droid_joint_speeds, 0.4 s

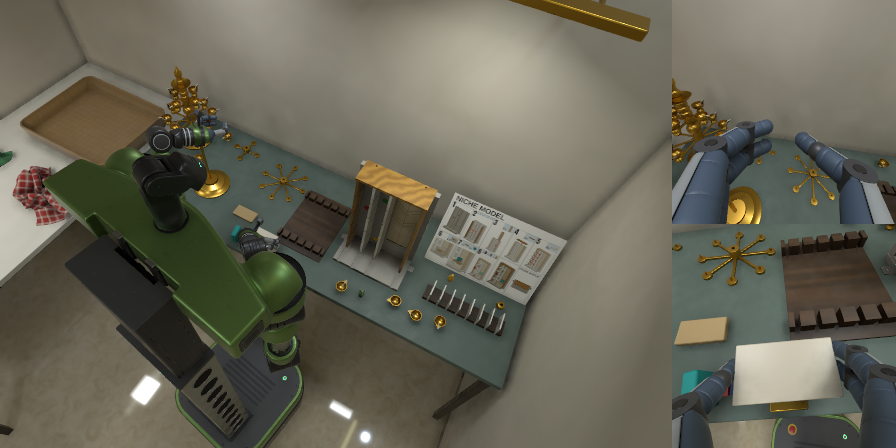R joints -57 -6 111 6 -51 121, 397 161 881, 63 11 -77, 16 -99 -1, 94, tips 0 -55 145, 12 56 147, -12 56 146. L joints 49 11 141 70 -97 76, 501 438 1221, 91 25 -35, 26 -97 0, 24, tips 0 21 145, 12 -20 147, -12 -20 146. Torso joints 633. Base. Camera -175 -521 2276, 47 30 -83, 61 -79 6

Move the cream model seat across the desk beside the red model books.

[0.01, -0.01, 0.00, 0.01, 0.01, -0.01, 0.37, 0.000, 0.000, 0.000, 0.000, 0.000, 0.000, 0.000, 0.000, 0.000, 0.00, 0.00, 0.00, 0.00, 0.00, 0.00, 0.81, 0.000, 0.000, 0.000, 0.000, 0.000, 0.000, 0.000, 0.000, 0.000, 0.000, 0.000, 0.000, 0.000]
